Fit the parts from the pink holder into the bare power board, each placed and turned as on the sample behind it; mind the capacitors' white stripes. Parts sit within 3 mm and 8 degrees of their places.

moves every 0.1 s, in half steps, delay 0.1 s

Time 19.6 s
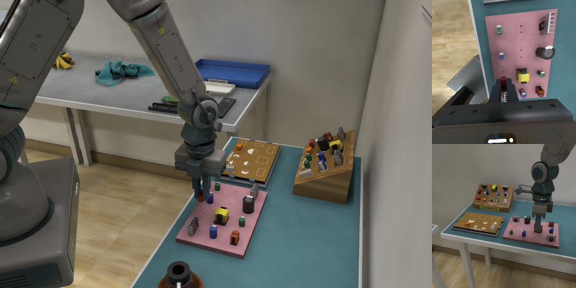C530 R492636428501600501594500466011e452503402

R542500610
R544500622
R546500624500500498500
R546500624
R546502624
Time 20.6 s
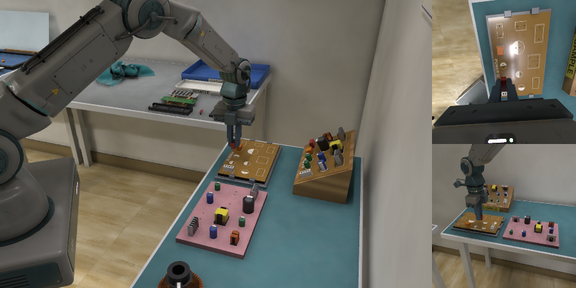C530 R514636491500600500594500466011e464531436

R539520598
R527518567
R514514535
R507504512
R504502502
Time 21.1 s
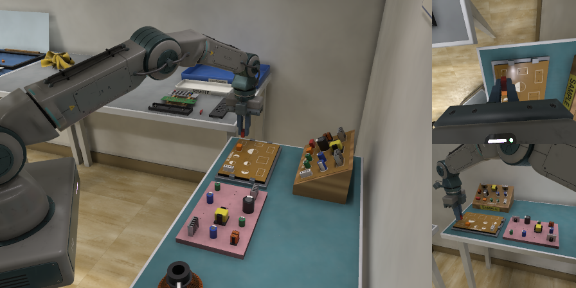C530 R522640514500600500594500466011e466556450

hold
hold
R500510500
R500520500
R500524500
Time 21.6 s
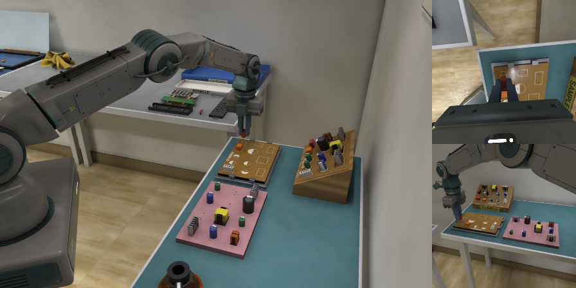C530 R522641514501600500594500466011e466557451

R500522498
R500518498
R500516500
R500512500
R500508500
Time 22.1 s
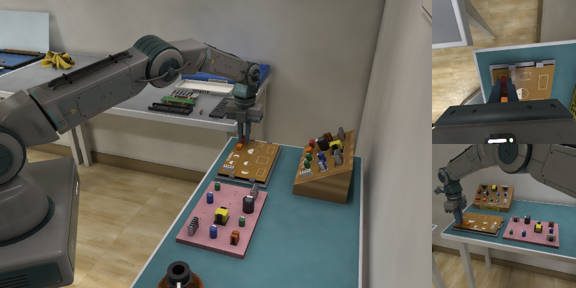C530 R522647514501600500594500466011e466560451

hold
hold
R500502498500500500510
R500502498500500500509
hold
